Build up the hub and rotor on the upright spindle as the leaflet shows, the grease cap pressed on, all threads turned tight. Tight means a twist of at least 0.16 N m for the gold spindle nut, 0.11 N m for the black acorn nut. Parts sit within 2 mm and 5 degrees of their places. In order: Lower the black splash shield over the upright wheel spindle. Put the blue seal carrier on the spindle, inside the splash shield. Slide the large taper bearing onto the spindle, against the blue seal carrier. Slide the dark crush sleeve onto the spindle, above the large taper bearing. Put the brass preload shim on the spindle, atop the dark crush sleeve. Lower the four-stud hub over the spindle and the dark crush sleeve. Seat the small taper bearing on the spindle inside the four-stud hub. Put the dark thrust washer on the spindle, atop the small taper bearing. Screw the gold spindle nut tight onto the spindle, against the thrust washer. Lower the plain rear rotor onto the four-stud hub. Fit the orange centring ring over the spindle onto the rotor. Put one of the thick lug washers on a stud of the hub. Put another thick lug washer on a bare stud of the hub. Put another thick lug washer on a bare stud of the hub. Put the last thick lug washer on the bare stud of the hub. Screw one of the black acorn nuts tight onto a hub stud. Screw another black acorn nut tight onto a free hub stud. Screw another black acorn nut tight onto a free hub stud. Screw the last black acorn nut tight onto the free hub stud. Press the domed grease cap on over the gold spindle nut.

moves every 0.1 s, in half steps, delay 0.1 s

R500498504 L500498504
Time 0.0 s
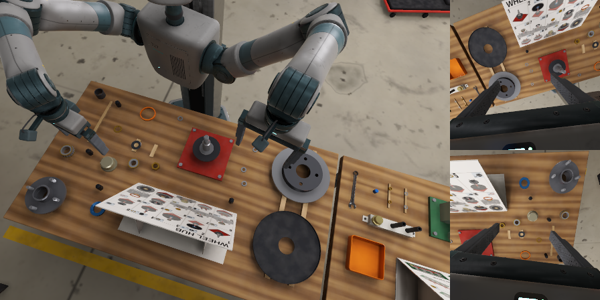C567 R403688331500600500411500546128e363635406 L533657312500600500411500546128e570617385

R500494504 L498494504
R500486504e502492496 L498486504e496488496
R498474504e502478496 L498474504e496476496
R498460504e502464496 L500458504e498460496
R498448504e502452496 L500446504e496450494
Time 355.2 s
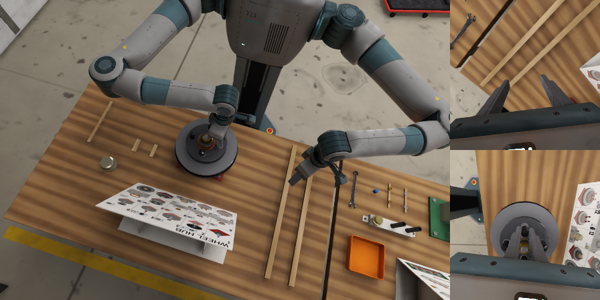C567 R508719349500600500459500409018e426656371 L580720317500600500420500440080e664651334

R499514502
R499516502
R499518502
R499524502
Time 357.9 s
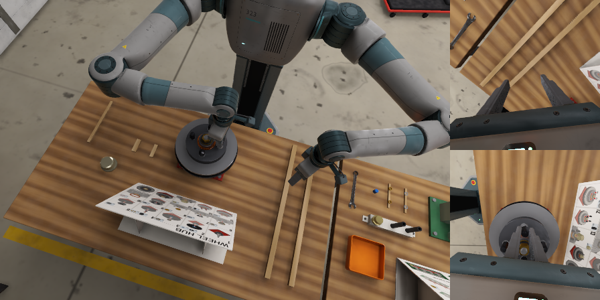C567 R508721349500600500458500409018e426655371 L580720317500600500420500440080e664650334

R499518502
R499524502
R499526502
R499526502500502500500
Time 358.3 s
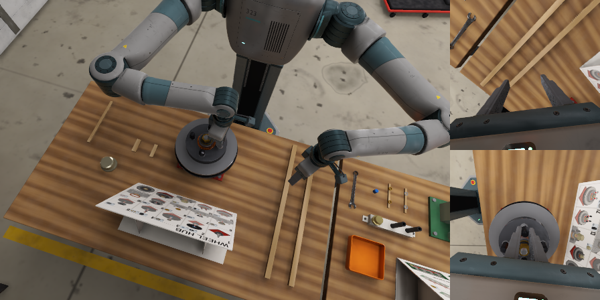C567 R508721349500600500458500409018e426655371 L580719317500600500420500440080e664650334

hold
hold
hold
R497512503
R497500503
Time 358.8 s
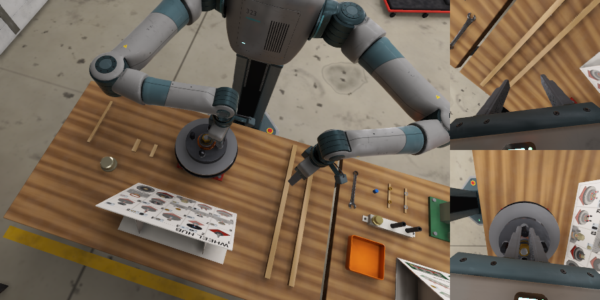C567 R508721349500600500457500409018e427655371 L580720317500600500420500440080e663650333

R499490502
R499482502
R499480504
hold
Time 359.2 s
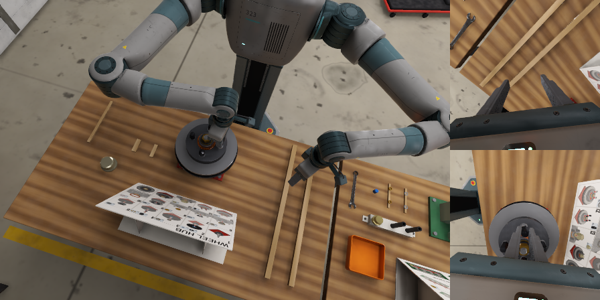C567 R508719348500600500457500410018e427654371 L580720316500600500420500440080e664650334

hold
hold
hold
hold
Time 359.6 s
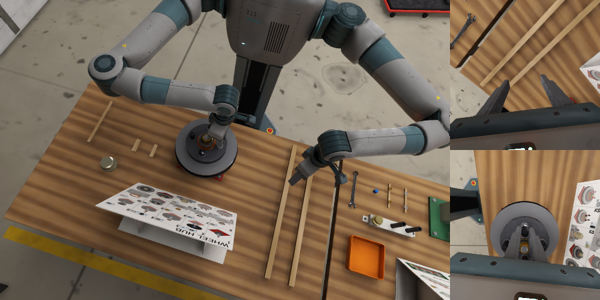C567 R508718349500600500457500409018e427653371 L580720317500600500420500440080e664650334

R499504502
R499510502
R497514505
R497514503
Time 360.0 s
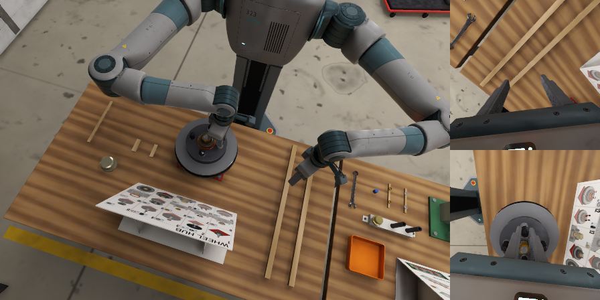C567 R508720349500600500457500409018e426654371 L580720317500600500420500440080e664650334

R499514502
R499516502
R499518502
R499524502
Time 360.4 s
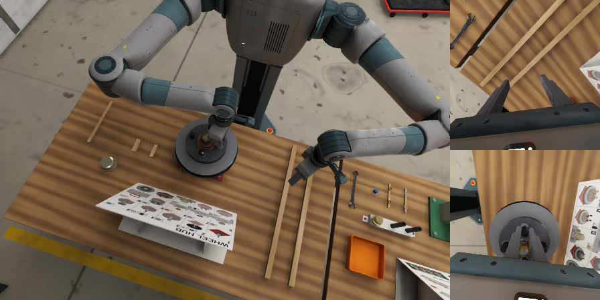C567 R508721349500600500457500409018e426655371 L580719317500600500420500440080e664650334

R499524502500498500500
hold
hold
R499524502500500500500
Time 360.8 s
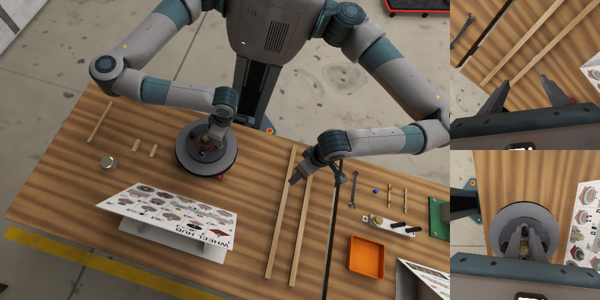C567 R508721349500600500458500409018e426655372 L580720317500600500420500440080e663650334

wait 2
R499512502
R499500502
R499490502
R499480502
hold
